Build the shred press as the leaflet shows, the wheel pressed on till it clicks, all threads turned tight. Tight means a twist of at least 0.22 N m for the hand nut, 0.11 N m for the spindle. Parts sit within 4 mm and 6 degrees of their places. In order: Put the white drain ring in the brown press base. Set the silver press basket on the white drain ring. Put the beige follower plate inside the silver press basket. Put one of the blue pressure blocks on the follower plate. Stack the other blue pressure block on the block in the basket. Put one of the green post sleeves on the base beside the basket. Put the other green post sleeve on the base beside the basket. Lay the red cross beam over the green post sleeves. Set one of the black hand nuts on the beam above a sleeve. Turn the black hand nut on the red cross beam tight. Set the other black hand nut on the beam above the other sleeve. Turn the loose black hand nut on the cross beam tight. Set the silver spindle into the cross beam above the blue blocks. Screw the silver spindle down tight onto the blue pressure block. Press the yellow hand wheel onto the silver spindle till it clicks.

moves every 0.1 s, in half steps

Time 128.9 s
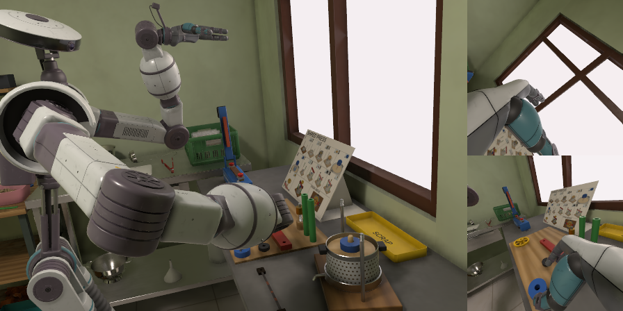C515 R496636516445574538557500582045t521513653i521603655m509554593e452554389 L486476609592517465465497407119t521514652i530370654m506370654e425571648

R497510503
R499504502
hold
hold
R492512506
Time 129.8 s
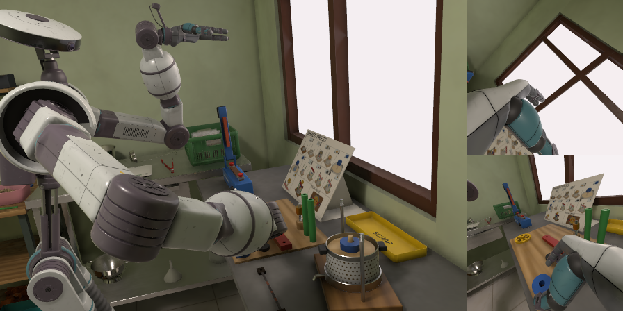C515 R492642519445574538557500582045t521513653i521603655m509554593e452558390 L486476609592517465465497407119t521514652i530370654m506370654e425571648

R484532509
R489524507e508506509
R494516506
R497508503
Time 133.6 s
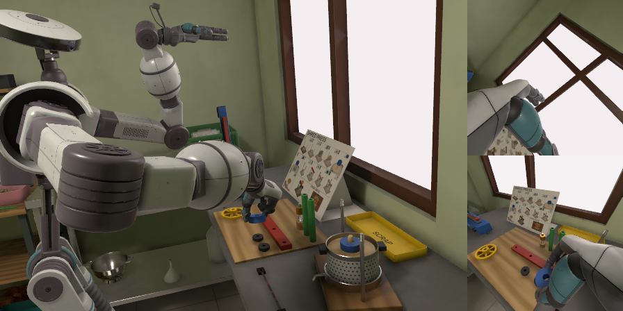C515 R504616511470589535588512546028t521524653i522590655m509556578e445539381 L486476609592516465465497407119t521514652i530370654m506370654e425572648

R531460477485534493500
R531464477487534494500
R530464479488534492500
R530464479490534492500
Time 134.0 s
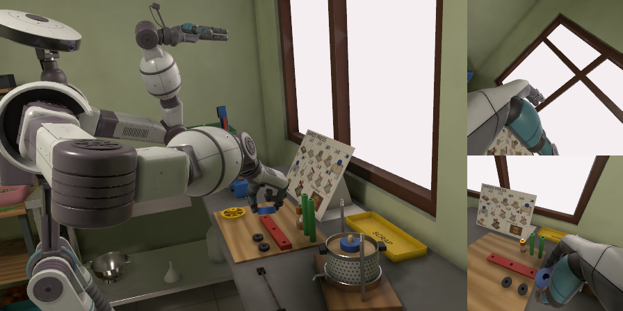C515 R511609506482593533597510524028t521524653i522590655m509556578e443537380 L486476609592517465465497407119t521514652i530370654m506370654e425572648

R528464480492534493500
R528466480492534491500
R528466480492534491500
R530468479494534492500
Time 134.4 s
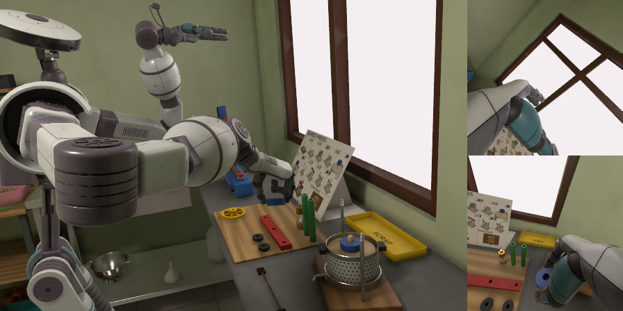C515 R519600501498595531600504494028t521524653i522590655m509556578e444537380 L486476609592517465465497407119t521514652i530370654m506370654e425572648

R530468479494536492500e519496513
R528470480496536492500
R528470480499534491500
R530472479499534491500
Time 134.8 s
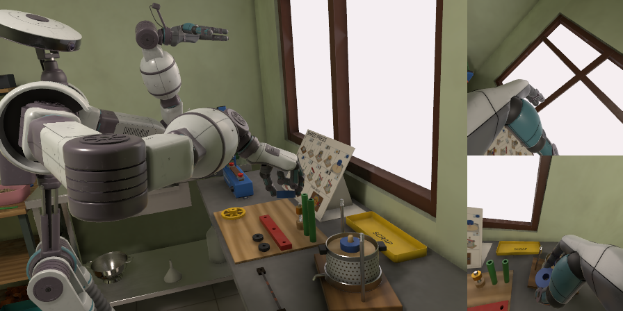C515 R526594496512595528595497468028t521524653i522590655m509556578e447536382 L486476609592517465465497407119t521514652i530370654m506370654e425571648

R531474477499536491500
R533474477501536490500
R533478477503534491500
R536480476503534491500
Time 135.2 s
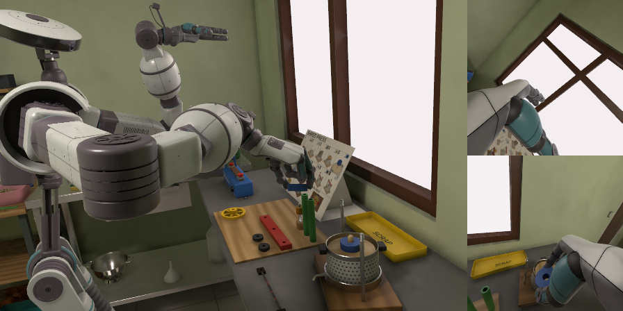C515 R534588491526593525583492445028t521524653i522590655m509556578e451537385 L486476609592517465465497407119t521514652i530370654m506370654e425571648

R537484472503534491500
R539486473506534489500
R541490472508534488500e520502517
R544496469508534488500
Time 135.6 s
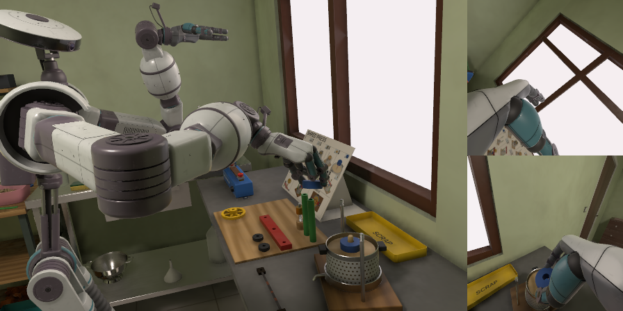C515 R542585485538590522568489427028t521524653i522590655m509556578e455538389 L486476609592517465465497407119t521514652i530370654m506370654e425571648

R544504469510532489500
R544516469512532489500
R544528469513532487500
R544538469513532487500
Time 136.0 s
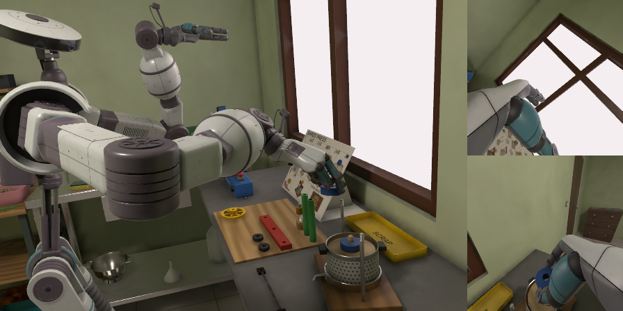C515 R554588477552583519545492411028t521524653i522590655m509556578e458541391 L486476609592517465465497407119t521514652i530370654m506370654e425571648

R541548474513530487500
R536558476515528486500
R525562481515524488500e513522517
R517558489511520491500e512518515
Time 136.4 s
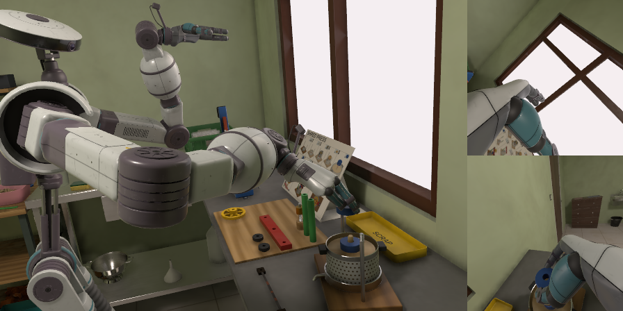C515 R561599473562577516527498404028t521524653i522590655m509556578e461546395 L486476609592517465465497407119t521514652i530370654m506370654e425571648

R509546492506512494500
R503534497
R501526498
R500522500
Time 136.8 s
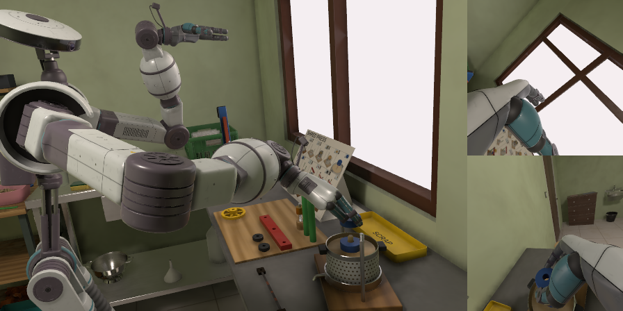C515 R562607472565575515522500402028t521524653i522590655m509556578e462549396 L486476609592517465465497407119t521514652i530370654m506370654e425571648

R500518500
R499518502
R500514500500502500500
hold
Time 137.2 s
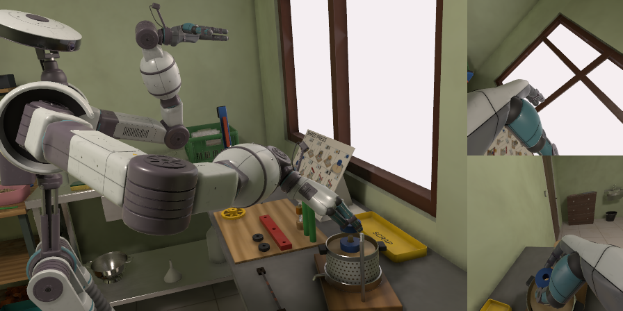C515 R562611472565575515521500402028t521524653i522590655m509556578e462550397 L486476609592517465465497407119t521514652i530370654m506370654e425571648

R500500500
hold
R500500500
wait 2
R498510499502500501500
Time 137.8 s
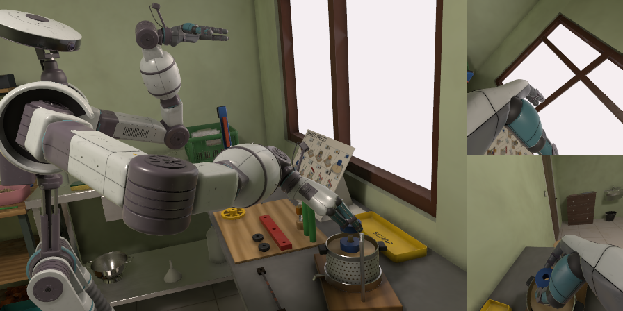C515 R562611472565575514521500402028t521524653i522590655m509556578e462551397 L486476609592517465465497407119t521514652i530370654m506370654e425571648

R496520501
R496520501
R498516499
R500516500
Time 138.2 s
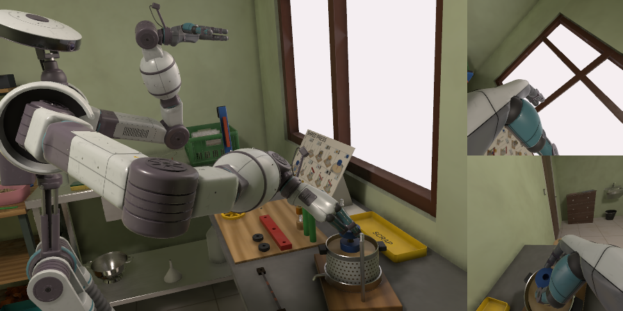C515 R561615472565575515521501402028t521524653i522590655m509556578e462552397 L486476609592517465465497407119t521514652i530370654m506370654e425571648

R500516500
hold
R499502502
hold
hold
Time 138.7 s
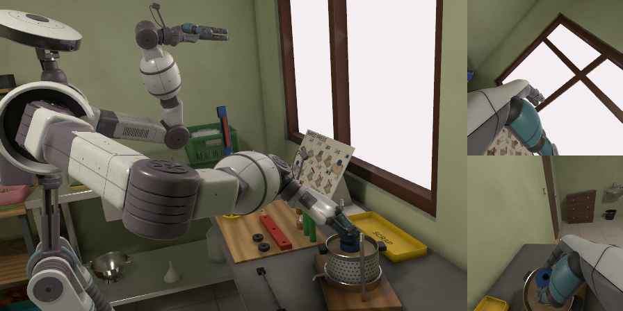C515 R561617472565575515521501402028t521524653i522590655m509556578e462553398 L486476609592517465465497407119t521514652i530370654m506370654e425571648

R500506500
R500512500
R498514499
R500510500
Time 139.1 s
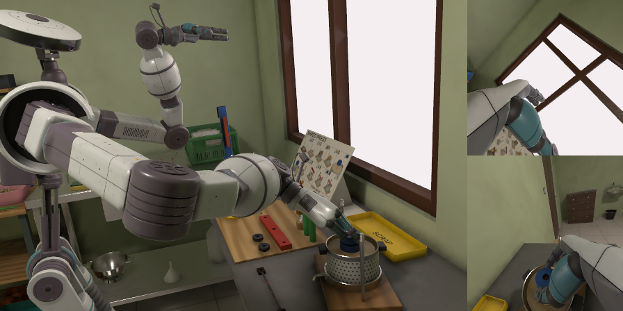C515 R561619472565575515521501402028t521524653i522590655m509556578e462553398 L486476609592517465465497407119t521514652i530370654m506370654e425572648

R500506500
hold
hold
Rt501513498i502487498
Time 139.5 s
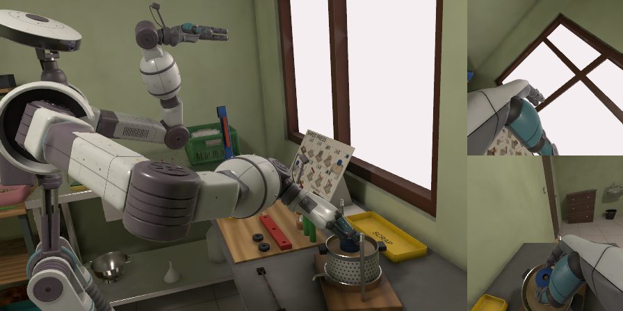C515 R561620472565575515521501402028t521524653i522590655m509556578e462554398 L486476609592517465465497407119t521514652i530370654m506370654e425571648

Rt500504499i500496499
Rt500499500i500501500
hold
hold
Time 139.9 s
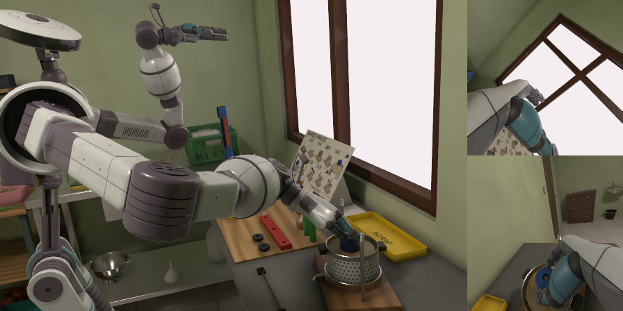C515 R561620472565575515521501402031t521522653i522592655m509556578e462554398 L486476609592517465465497407119t521514652i530370654m506370654e425572648

Rt500499500i500501500
Rt500497500i499503500
Rt500493500i499508500m500499504
Rt500492500i499509500m500499507
Rt500496500i500506500m500500507
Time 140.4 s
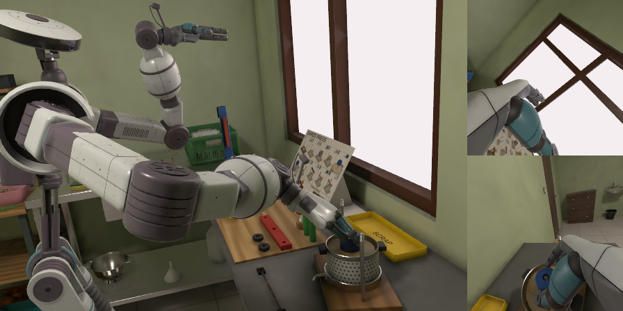C515 R561620472565575515521501402038t521517653i521597655m509555580e462554398 L486476609592517465465497407119t521514652i530370654m506370654e425571648

Rm500500508
Rm500500507
R500498500m500499506
R496486499e499486496
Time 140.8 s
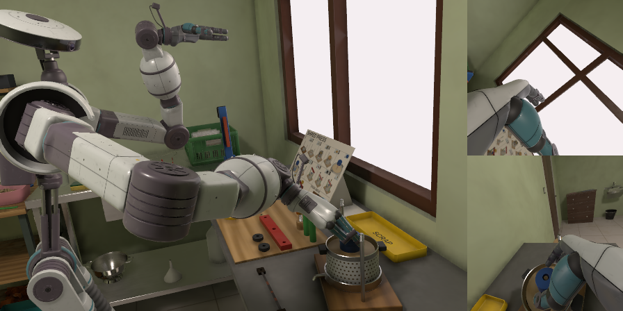C515 R561620472565575515521501402042t521515653i521601655m509554591e462554398 L486476609592517465465497407119t521514652i530370654m506370654e425571648

R492472499m500500502
R489458501
R485458499
R485462499
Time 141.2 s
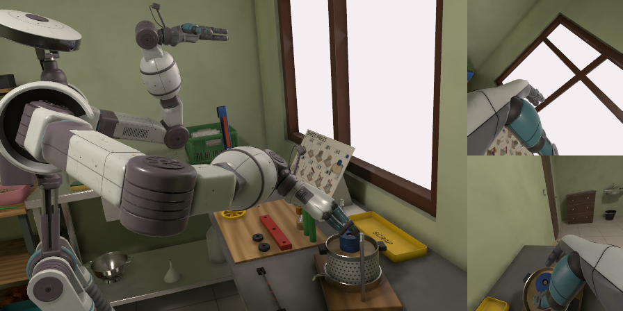C515 R559613472565575515521501402042t521515653i521601655m509554593e461550396 L486476609592517465465497407119t521514652i530370654m506370654e425572648

R487472502
R493486502
hold
R500500500
